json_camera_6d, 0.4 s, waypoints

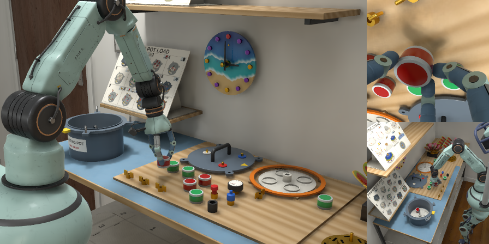R -67 121 1562, 19 96 19, 15 -22 96, 34, tips 0 -47 147, 12 7 148, -11 7 149. Base. Camera 658, 0 -96 -29
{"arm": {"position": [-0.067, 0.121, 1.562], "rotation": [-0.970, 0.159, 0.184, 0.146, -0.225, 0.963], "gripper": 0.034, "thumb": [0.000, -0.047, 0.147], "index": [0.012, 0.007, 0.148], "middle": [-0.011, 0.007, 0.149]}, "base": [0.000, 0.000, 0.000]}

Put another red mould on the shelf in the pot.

{"arm": {"position": [-0.173, 0.039, 1.629], "rotation": [-0.835, 0.020, 0.550, 0.536, -0.193, 0.822], "gripper": 0.019, "thumb": [0.000, -0.044, 0.147], "index": [0.010, 0.005, 0.147], "middle": [-0.009, 0.004, 0.147]}, "base": [0.000, 0.000, 0.000]}
